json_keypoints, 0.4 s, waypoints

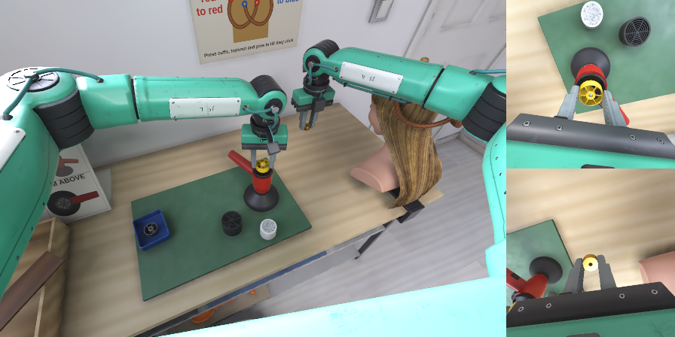R 689 -271 196, -1 0 -100, 15 -99 0, 23. L 560 -106 182, -1 1 -100, 17 99 0, 38. Base. Head -9 49. Camera 133 -14 669, 64 -10 -76, -15 -99 0
{"right": {"points": [689.9, -270.8, 315.6, 686.0, -249.8, 195.6, 692.4, -291.8, 195.6]}, "left": {"points": [561.1, -106.6, 301.9, 565.2, -77.3, 182.0, 555.3, -134.5, 181.8]}, "base": [0.0, 0.0, 0.000], "head": [-0.151, 0.859]}

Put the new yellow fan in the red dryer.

{"right": {"points": [689.9, -270.0, 315.8, 686.3, -251.5, 195.9, 692.0, -288.5, 195.8]}, "left": {"points": [561.5, -106.7, 291.9, 564.6, -80.2, 172.0, 556.0, -131.6, 171.8]}, "base": [0.5, -0.1, 0.000]}
